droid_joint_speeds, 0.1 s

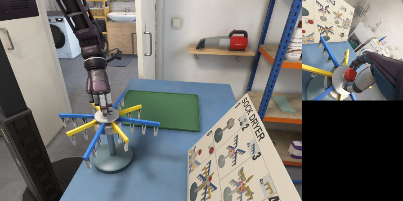R joints 47 115 -118 114 38 -53 159, 25 -561 222, -1 0 -100, -57 -82 0, 40, tips 13 13 104, 20 65 105, 5 66 106, -8 34 53, -18 33 49. Torso joints 921. Base. Camera -286 -998 556, 66 55 -52, 64 -77 -1

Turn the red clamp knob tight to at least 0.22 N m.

[0.33, 0.34, -0.69, -0.02, -2.18, 0.74, -0.33, 0.51, 0.000, 0.000, 0.000, 0.000, 0.000, 0.000, 0.000, 0.000, 0.000, 0.000, 0.000, 0.010, 0.000, 0.000, 0.000, 0.000, 0.000, 0.000, 0.00]
